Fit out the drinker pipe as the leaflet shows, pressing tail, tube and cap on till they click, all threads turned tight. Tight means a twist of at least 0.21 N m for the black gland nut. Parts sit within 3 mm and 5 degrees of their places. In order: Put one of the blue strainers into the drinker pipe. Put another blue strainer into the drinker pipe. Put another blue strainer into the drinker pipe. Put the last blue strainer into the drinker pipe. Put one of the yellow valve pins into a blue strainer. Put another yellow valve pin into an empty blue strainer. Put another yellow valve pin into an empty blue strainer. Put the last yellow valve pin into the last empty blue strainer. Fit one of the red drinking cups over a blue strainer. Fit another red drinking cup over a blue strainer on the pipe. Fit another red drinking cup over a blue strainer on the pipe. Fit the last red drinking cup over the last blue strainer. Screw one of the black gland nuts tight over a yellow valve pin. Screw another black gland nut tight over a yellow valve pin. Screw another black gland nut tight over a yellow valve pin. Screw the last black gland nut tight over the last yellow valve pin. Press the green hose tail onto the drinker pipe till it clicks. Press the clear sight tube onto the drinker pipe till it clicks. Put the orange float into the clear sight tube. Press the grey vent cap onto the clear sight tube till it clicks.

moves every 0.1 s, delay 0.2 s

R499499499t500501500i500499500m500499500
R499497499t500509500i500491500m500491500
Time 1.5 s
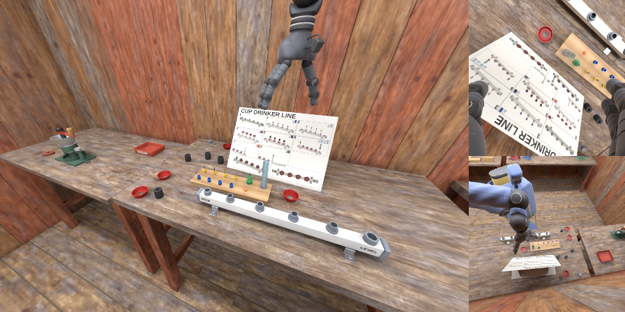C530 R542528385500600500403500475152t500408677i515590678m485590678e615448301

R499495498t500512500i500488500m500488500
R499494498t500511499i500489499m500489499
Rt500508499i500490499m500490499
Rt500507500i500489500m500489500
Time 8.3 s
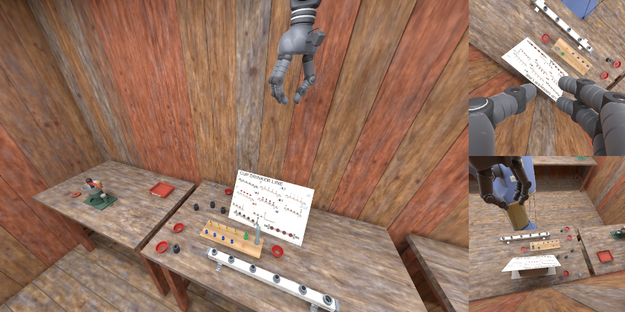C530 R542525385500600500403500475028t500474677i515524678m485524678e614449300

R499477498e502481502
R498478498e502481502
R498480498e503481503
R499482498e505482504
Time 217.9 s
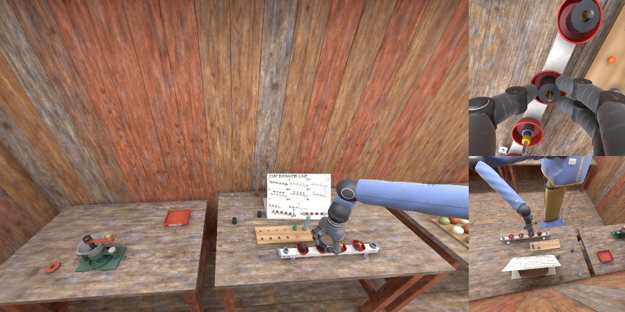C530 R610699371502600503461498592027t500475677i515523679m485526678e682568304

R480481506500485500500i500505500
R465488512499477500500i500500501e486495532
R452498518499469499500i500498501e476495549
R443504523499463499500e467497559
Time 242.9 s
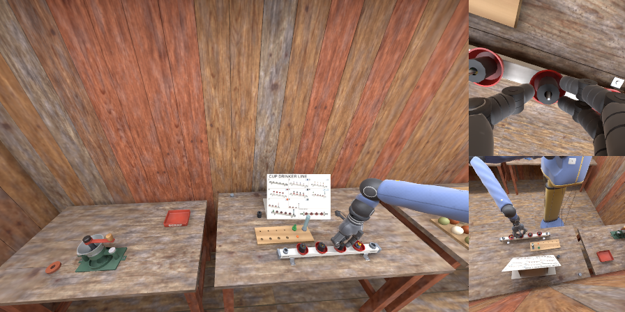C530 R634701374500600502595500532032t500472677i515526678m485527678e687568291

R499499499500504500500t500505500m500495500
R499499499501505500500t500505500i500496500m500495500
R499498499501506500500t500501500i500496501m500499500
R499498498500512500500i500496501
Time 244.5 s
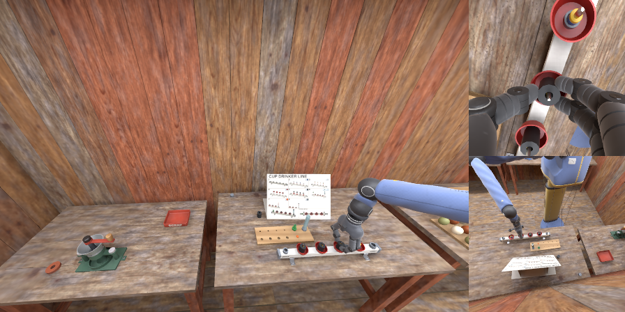C530 R634702375502600501514501401019t500478676i515520677m485521678e686569292

R499498499500550500500
R499497499501549500500
R499497498501549500500
R499498498500549500500
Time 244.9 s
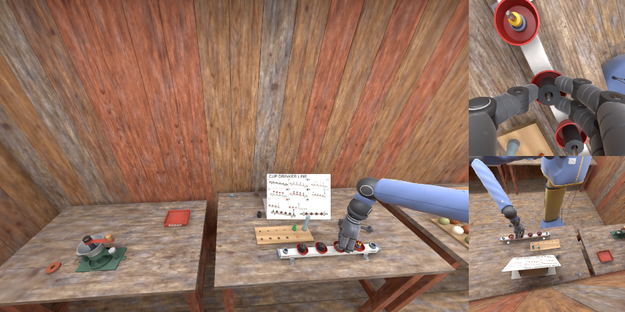C530 R634702374502600500444501417019t500478676i515520677m485521678e686570292

R499498499500549500500
R499497499500550500500
R499497499500550500500
R499498499500549499500
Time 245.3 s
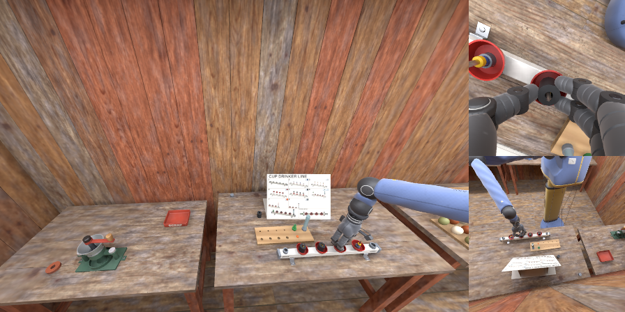C530 R635702374501600499406501467019t500478676i515520677m485521678e686570292

R499497499500550499500
R499497499501550500500
R499498499501550500500
R499497499500549500500
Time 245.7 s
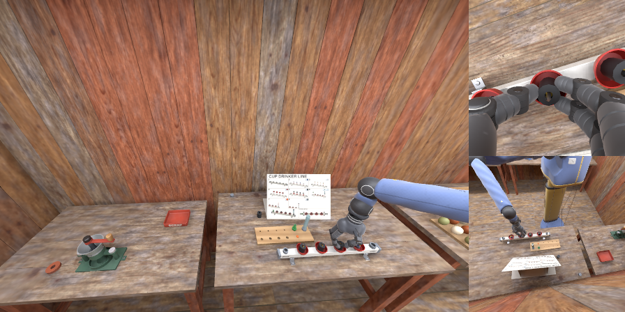C530 R635702374500600498408501538019t500478676i515520677m485521678e686570292

R499497499500549500500
R499498499500549499500
R499497499500548499500
R499497499501548500500
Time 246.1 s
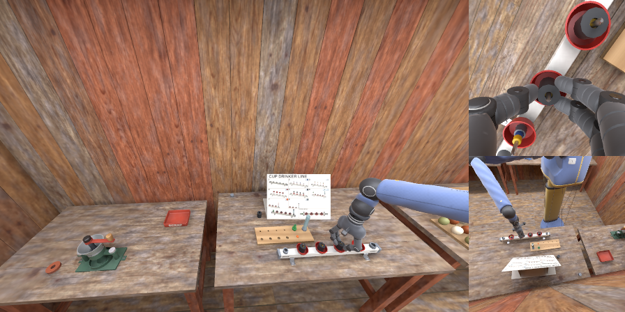C530 R634702373499600499465501594019t500478676i515519677m485521678e687569291

R499498499501548500500
R499497499500547500500
R499497500500544500500
R499498500500540500500
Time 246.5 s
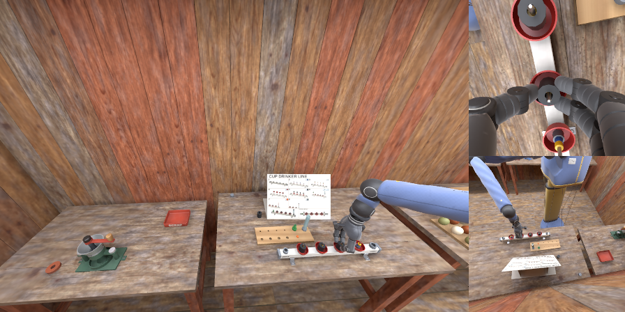C530 R634702373498600500534500594019t500478676i515519677m485521678e687568290

R499497499500526499500
hold
R500498499501502500500
Rt500512496i500492497m500490497
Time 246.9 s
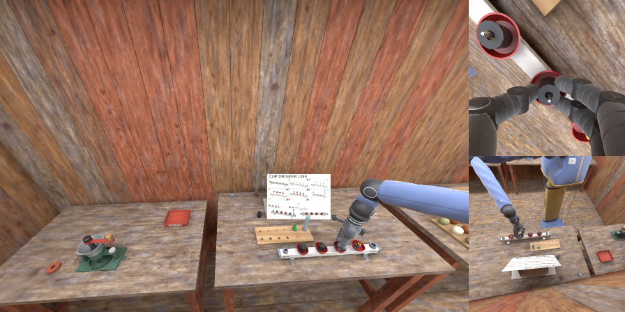C530 R634702374499600501568500574019t500478676i515519677m485521678e687569291

R500497499500500500500t500513495m500489496
Ri500491497
hold
Rt500511496i500493497m500491497
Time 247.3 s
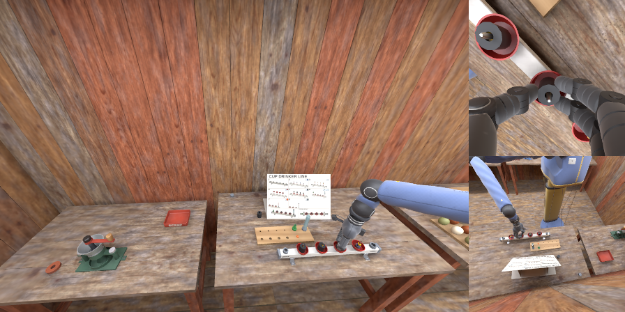C530 R634702374498600501568500573019t500478676i515519677m485521678e687568290

R499497498500498500500t500505499i500497499m500496499
R500497498500495500500t500499500i500501500m500501500
R500497499500486500500t500498500i500502500m500502500
R500497499500475500500t500497500i500503500m500503500
R499497499500464500500t500497500i500504500m500504500
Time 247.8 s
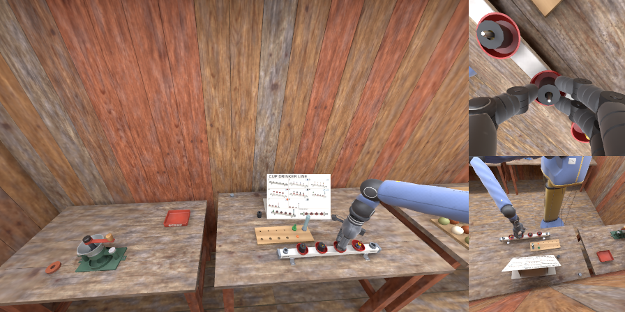C530 R634702374498600501565500576021t500477677i515520678m485521678e687568290

R499498499500456500500t500497500
R499499499500453500500i500503500m500503500
R500499499500453500500i500502500
R500498499500453500500i500502500
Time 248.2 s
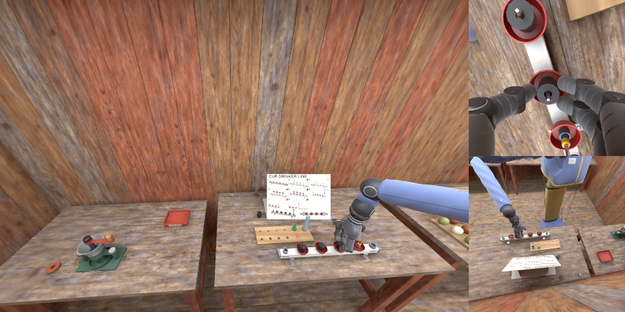C530 R634701374498600500513500599030t500473677i515525678m485526678e687569291

R500498499500452500500
R499498499500452500500
R499499499500453500500
R499499499500453500500
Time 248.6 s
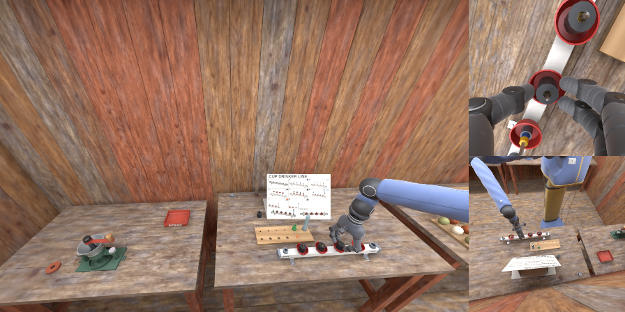C530 R634701374499600499453500588032t500472677i515526678m485527678e687569291

R500498499500452500500
R499498500500451500500
R499498500500451500500
R499498499500450500500
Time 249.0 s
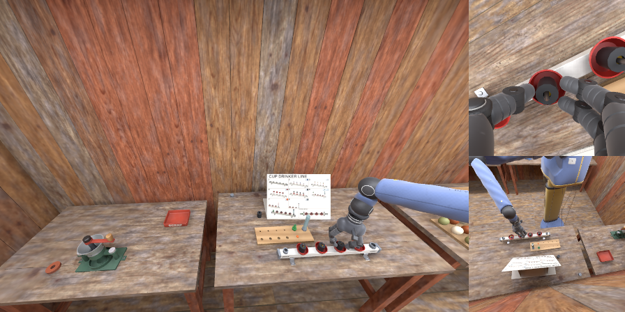C530 R634701374500600498407500536032t500472677i515527678m485527678e687570292

R499498499500450500500
R498498499500450500500
R498498499500451500500
R498499499500452500500
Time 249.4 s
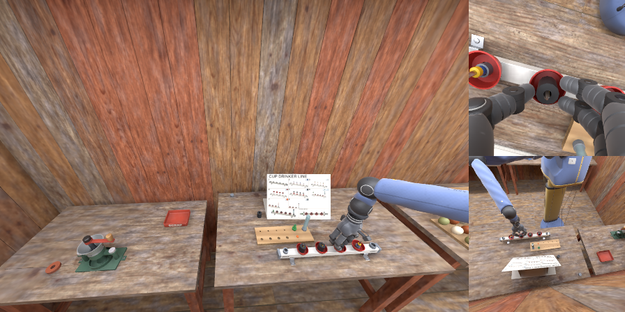C530 R634701374501600499410501456032t500472677i515527678m485527678e686571292

R498499499500452500500
R498498499500452500500
R499498499500452500500
R499499498500453500500
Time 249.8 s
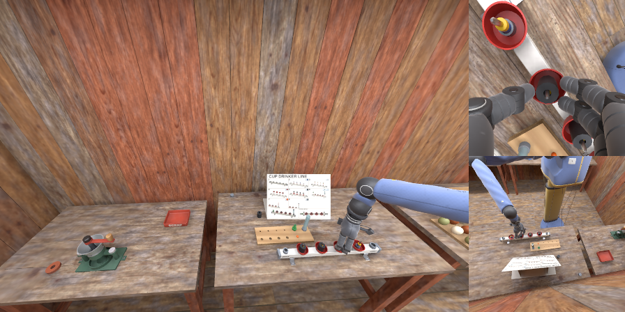C530 R634701374502600500462500408032t500472677i515527678m485527678e686571292

R499499498500453500500
R499498498500452500500
R499498499500452501500
R499498499500453501500
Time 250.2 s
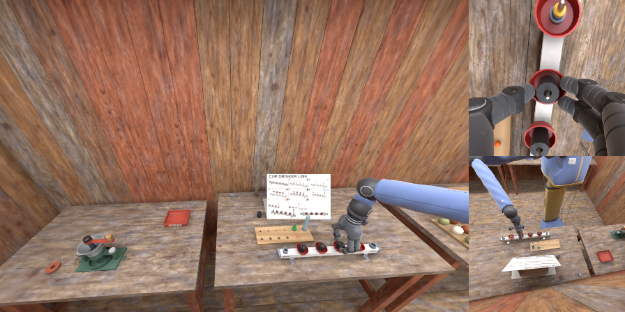C530 R634701374502600501531500405032t500472677i515527678m485527678e687570292

R499498498501453500500
R499498498501453500500
R499498498500455500500
R499498498500458500500
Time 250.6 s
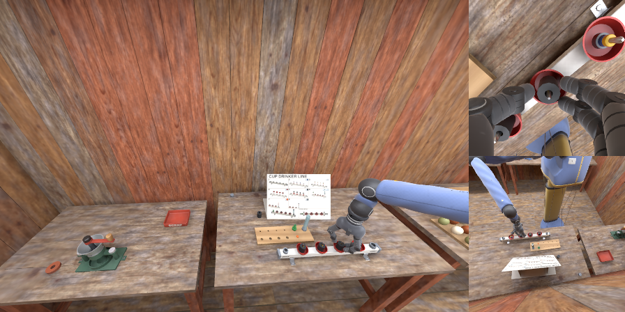C530 R633701374501600502580500440032t500472677i515527678m485527678e687569291

R499498499500469500500
R499498499500485500500
hold
hold
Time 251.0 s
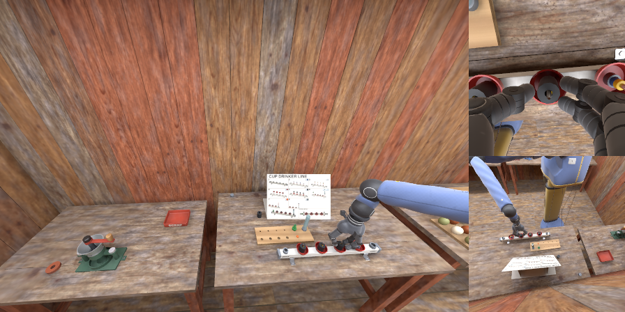C530 R634701374500600502600500496032t500472677i515527678m485527678e687568290

R499499499500503500500t500505500i500497500m500495500
R500499500500504500500t500506500i500496500
R500499500500505500500i500496500m500495500
R499498500500506500500i500496500m500494500
